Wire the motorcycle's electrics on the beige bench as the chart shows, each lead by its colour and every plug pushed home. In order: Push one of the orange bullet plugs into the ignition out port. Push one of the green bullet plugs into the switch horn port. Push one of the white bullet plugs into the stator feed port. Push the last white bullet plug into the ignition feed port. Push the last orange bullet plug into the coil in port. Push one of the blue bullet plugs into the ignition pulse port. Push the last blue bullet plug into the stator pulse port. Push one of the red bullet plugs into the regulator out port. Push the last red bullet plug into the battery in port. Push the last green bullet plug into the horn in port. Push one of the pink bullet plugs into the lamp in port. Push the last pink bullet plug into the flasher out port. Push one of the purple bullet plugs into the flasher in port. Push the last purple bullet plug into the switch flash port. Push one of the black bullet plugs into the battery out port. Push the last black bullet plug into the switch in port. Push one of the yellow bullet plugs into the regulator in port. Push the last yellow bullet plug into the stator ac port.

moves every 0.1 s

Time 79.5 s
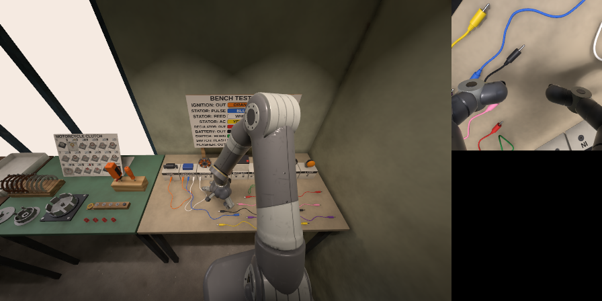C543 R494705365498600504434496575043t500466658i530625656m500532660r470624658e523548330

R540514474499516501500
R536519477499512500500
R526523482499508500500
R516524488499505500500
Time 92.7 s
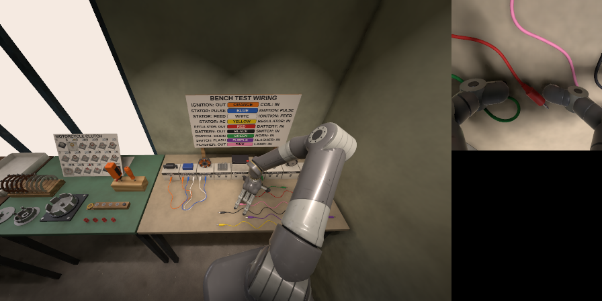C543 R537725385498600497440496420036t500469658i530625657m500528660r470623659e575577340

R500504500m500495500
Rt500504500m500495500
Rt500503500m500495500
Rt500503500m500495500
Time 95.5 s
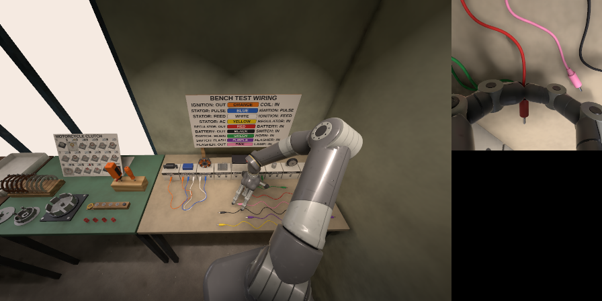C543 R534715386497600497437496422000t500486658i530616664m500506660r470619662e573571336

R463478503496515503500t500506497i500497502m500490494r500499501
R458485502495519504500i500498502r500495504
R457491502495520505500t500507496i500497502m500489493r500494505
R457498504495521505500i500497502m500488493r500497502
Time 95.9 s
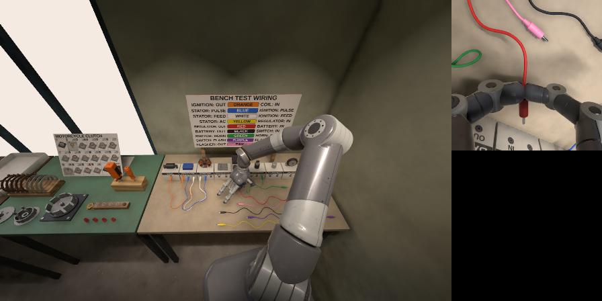C543 R514708387489599491417486446000t500486658i530612667m500506660r470614666e568570339

R458502507496521505500
R459506509497521506500t500508496i500498501m500487492r500500499
R460509511497521507500t500509495i500498502m500486491r500497502
R464513515498520506500i500497502m500485491r500494504
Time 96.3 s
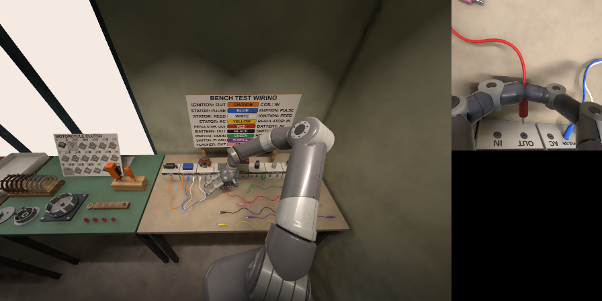C543 R497710391479597491406477474000t500486658i530610668m500506660r470613666e562576346

R468515518498517505500
R479514521499511504500t500510494i500497502m500484489r500495503
R491513522501506503500t500511494i500498501m500483489r500496502
R498509517501504502500t500512493i500497501m500482488r500496502e502516507
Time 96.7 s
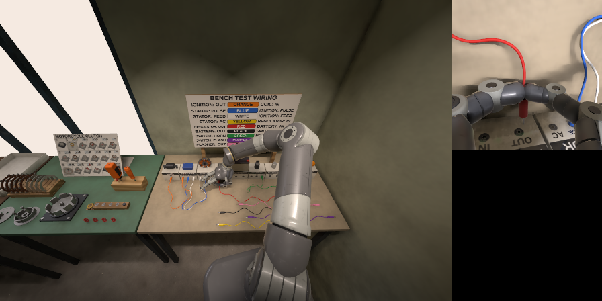C543 R487716400472596494404472492000t500486658i530607670m500505661r470607670e558584352

R499506511
Rt500512493i500498501m500481487r500498501
Rt500513492i500498501m500480486r500498502
R501499500
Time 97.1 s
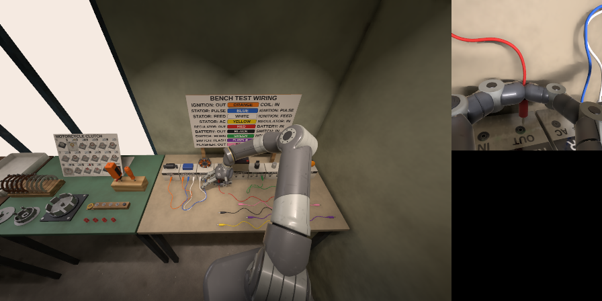C543 R487718403471596494404471494000t500486658i530604671m500506661r470604671e558588353

Rt500514492i500497502m500478485r500497502
hold
Rt500515491i500497502m500477484
R500500502500502500500t500515490m500476482r500498501
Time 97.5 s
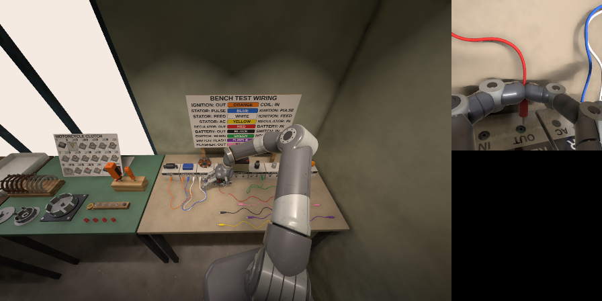C543 R487718403471596494404471494000t500487659i530601673m500506661r470601673e558587353

R500500504499505500500t500516490i500497501m500475482r500497501
R499500505499504500500
R499501506499502500500t500517489i500497501m500474480r500497501
R499502506
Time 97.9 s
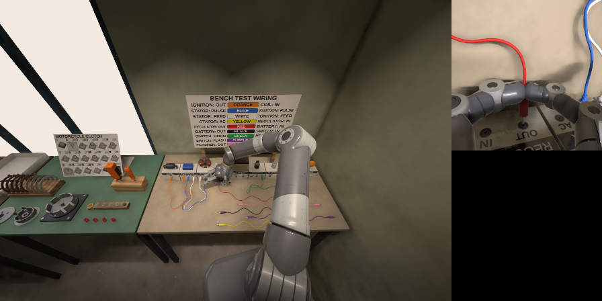C543 R486718406471596495404471499000t500487659i530597674m500506661r470598675e557588353

R500502506t500518488i500498502m500473479r500497501
R500500506503498500500
R500496507507495498500
R500493509509494497500
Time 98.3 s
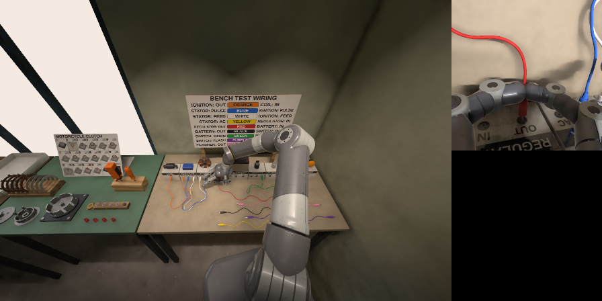C543 R486718408473596499404473493000t500487659i530596676m500506662r470595675e556588354

R500492511509495497500
R501493512507496498500
R501494514
R502495515
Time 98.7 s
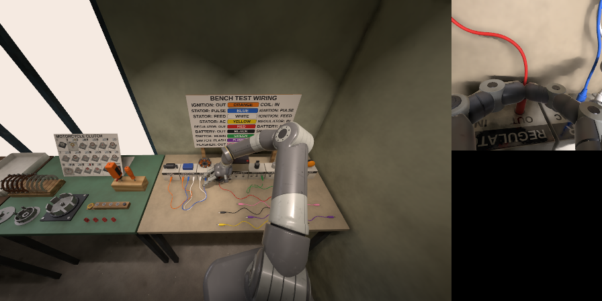C543 R486717410475597503404476487000t500487660i530596676m500506662r470595676e554585353

R501496513
R501496514
hold
hold
R501496508t500515489i500502499m500476481r500502499
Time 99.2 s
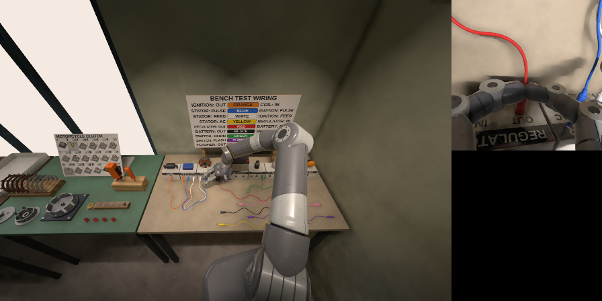C543 R486717410475597502404476487000t500487660i530596676m500506662r470595676e554585354

R500496502t500503494i500513492m500495491r500512494
R500496500t500487499i500519489m500517497r500522487
R500496500t500482499i500524484m500525499r500521487
R500497500t500479500i500518487m500526501r500515489
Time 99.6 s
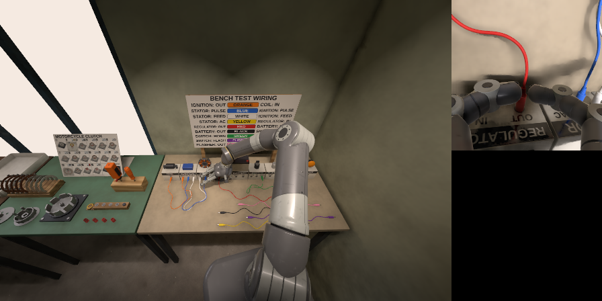C543 R486716410475597505404476487015t500479658i530614666m500517659r470614665e554583352

Rt500487500i500511491m500514501r500510492
R499500499t500494500m500505500r500507495
R500497498t500499500r500504497
R500491495r500502499
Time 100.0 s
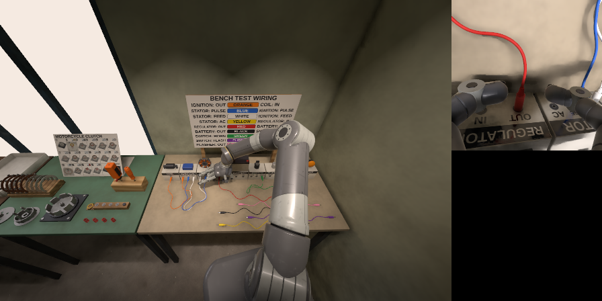C543 R486716409475597505404476487041t500466658i530624657m500531660r470625657e554582352

R502485492500501499500t500501500
R513475488500503499500r500503497
R526469485499505498500r500502498
R541471488499507498500r500502498
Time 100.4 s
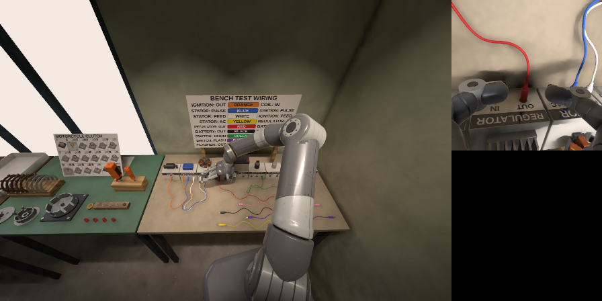C543 R492705404477597506403478491041t500467658i530624657m500531660r470623659e557572345

R550477493498508497500r500503497
R555481495497509497500r500503497e524483475
R555482496498509496500e522485476
R556483496498509496500e518486477
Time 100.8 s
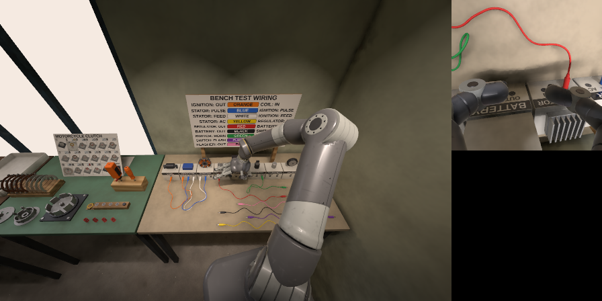C543 R513697401482598507402481503041t500467658i530624657m500531660r470622659e567562333

R556485496497509496500
R556489496497509497500
R558492496498509497500
R558496496498510496500
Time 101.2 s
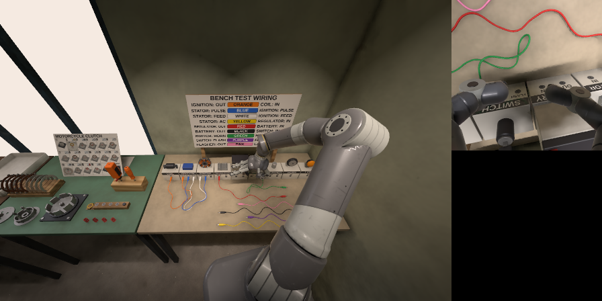C543 R538691399487599506402487517041t500467658i530624657m500531660r470622659e574557324

R557499496497510496500
R557501496497509497500
R558501496498509497500e516505491
R556504495498508497500e516507493
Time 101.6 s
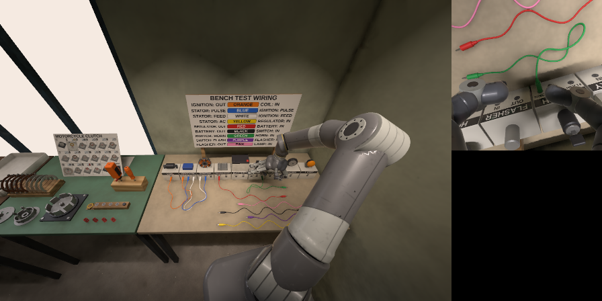C543 R567690397493600504406492534041t500467658i530624657m500531660r470622659e580558319

R551507496498507497500e514508497
R541511497498505497500e512510500
R530514497e510511501
R519513497500501499500
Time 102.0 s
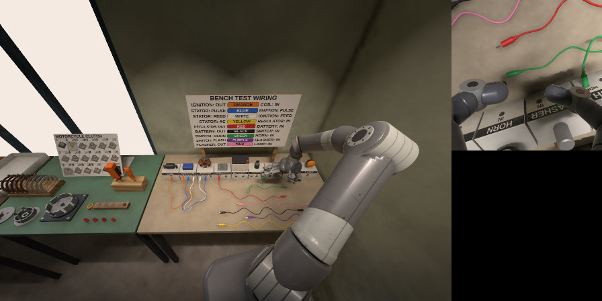C543 R586695395496600501409496541041t500467658i530624657m500531660r470622659e586563318

R510508499
R504504499
hold
hold
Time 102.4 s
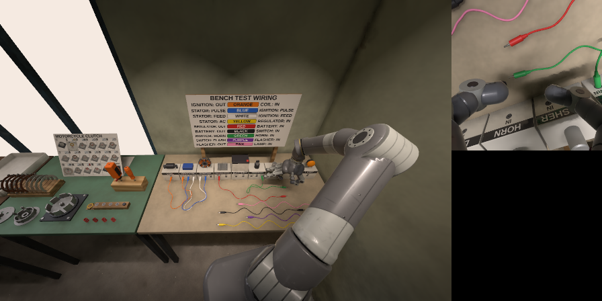C543 R589697395497600502409496541041t500467658i530624657m500531660r470622659e587564318

hold
R498497494500503500500t500499500m500501500
R495496488500508500500
R493504482500517500500
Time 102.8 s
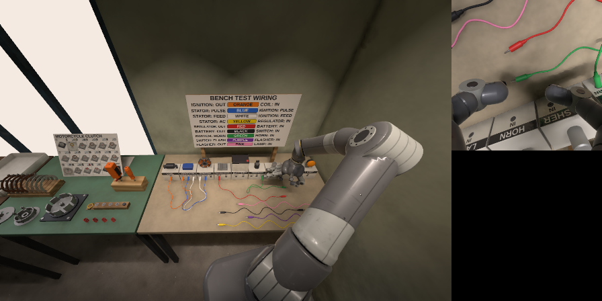C543 R588697391497600502413496550042t500467658i530624657m500532660r470622659e586562317

R492516479500525500500
R493528483500527500500
R496535489500524500500
R498536494500517500500
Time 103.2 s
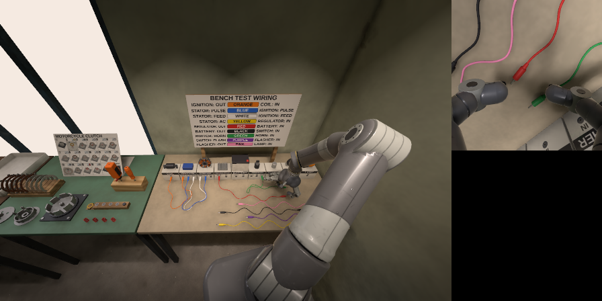C543 R586708385498600503436496577042t500466658i530624657m500532660r470622659e584562320

R499531497500511500500
R499521499500506500500
R500512499500503500500
R500506500
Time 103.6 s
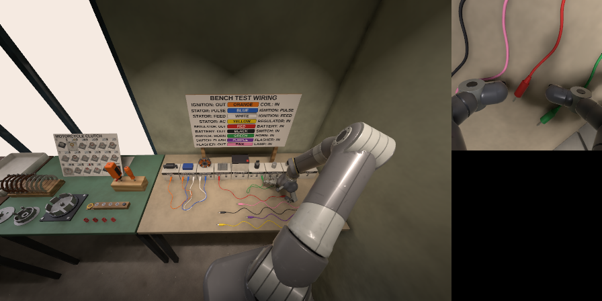C543 R585718384498600502446497584042t500466658i530624657m500532660r470622659e584568326

hold
hold
hold
R499506500t500506500m500495500r500503497
R498513501
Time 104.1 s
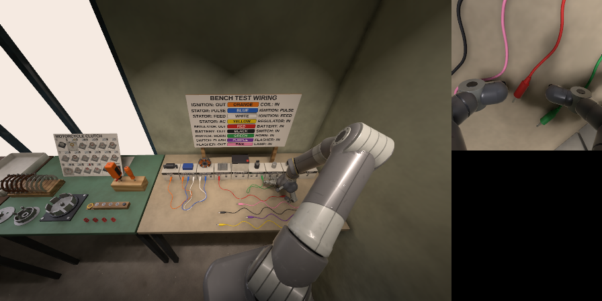C543 R585719384498600503446497584041t500467658i530624657m500531660r470622659e584569327

R498514502
R499512502t500503500m500495500r500503497
R499509501t500502500m500495500
R499506500500501499500t500502500
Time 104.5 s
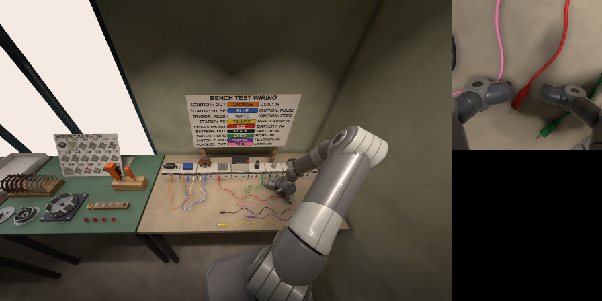C543 R585725385497600504445495584029t500472658i530627654m500525660r470621660e585573329

Rt500503500m500495500
R499501501t500503500m500496500
Rt500504500m500496501
Rt500504500m500496501
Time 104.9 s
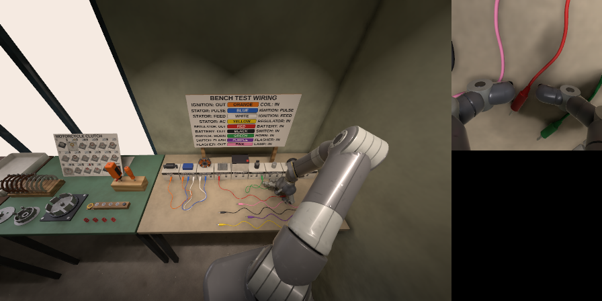C543 R585725385497600505446494584022t500475658i530628654m500520660r470621660e585573329

Rt500504500m500495500
Rt500504500m500495500
Rt500504500m500494500
Rt500504500m500495500
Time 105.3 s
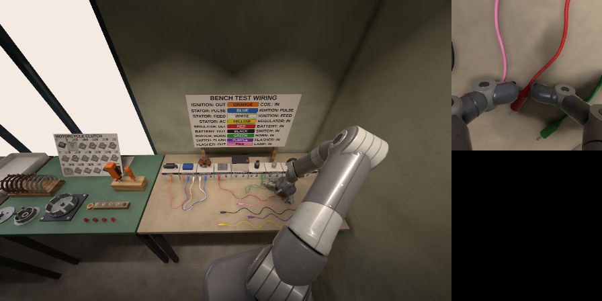C543 R585725385497600505446494584012t500479659i530628654m500514660r470621660e585573329

Rt500505500m500495500
Rt500505499m500494499
Rt500505499
Rt500503498m500495498
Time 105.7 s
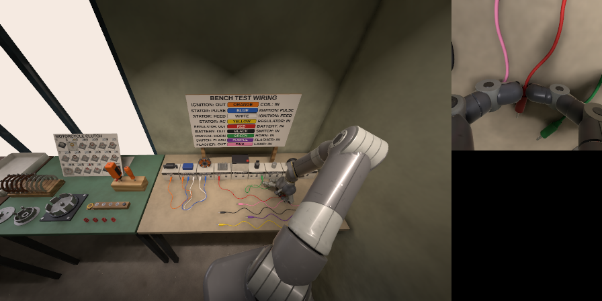C543 R585725385497600505446495584001t500484658i530628654m500508660r470621660e585572329

Rt500503498i500495505m500495498r500502498
Rt500503498i500494506r500501499
Ri500493506m500495497r500500499
Rt500504498i500493506m500494497r500500499
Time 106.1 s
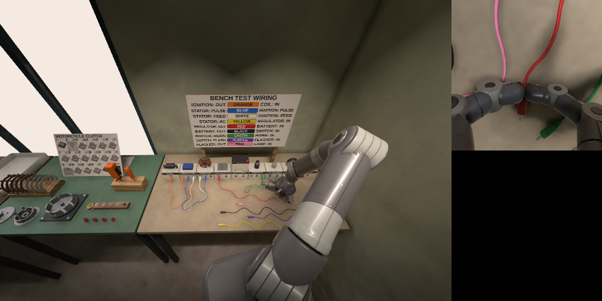C543 R584725385497600504446495584000t500485658i530623659m500507660r470619662e585573329

R500501500i500497503r500500499
Rt500505498m500493496r500502498
Ri500501499m500492496r500503498
R500498500
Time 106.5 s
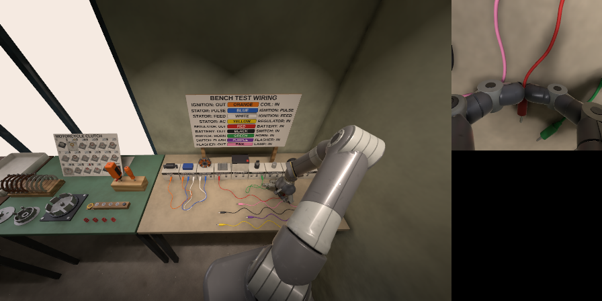C543 R584725385498600503446496584000t500485657i530618663m500507659r470614666e584573330

R500495500t500506497i500498501m500490495r500503497
R500490500t500507497i500497502m500489494r500502499
R499484500500499500500t500508496i500495503m500489493
R491477502500497500500i500494504m500488493r500501499
